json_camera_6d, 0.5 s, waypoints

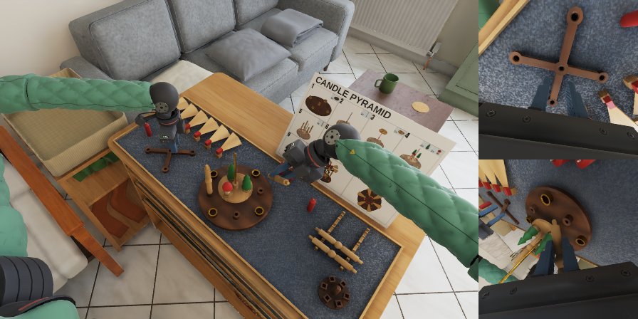R 106 47 827, -66 43 61, 66 71 22, 14. L -218 -47 992, -1 61 79, 6 -79 61, 27. Camera 1566, 2 -61 -79
{"right": {"position": [0.106, 0.047, 0.827], "rotation": [0.341, -0.553, 0.760, 0.665, 0.714, 0.221], "gripper": 0.014}, "left": {"position": [-0.218, -0.047, 0.992], "rotation": [-0.998, -0.054, 0.023, 0.057, -0.788, 0.613], "gripper": 0.027}}

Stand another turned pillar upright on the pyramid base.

{"right": {"position": [0.021, -0.008, 0.855], "rotation": [0.606, 0.084, 0.791, 0.420, 0.810, -0.408], "gripper": 0.000}, "left": {"position": [-0.219, -0.047, 0.992], "rotation": [-0.998, -0.053, 0.024, 0.057, -0.788, 0.613], "gripper": 0.027}}
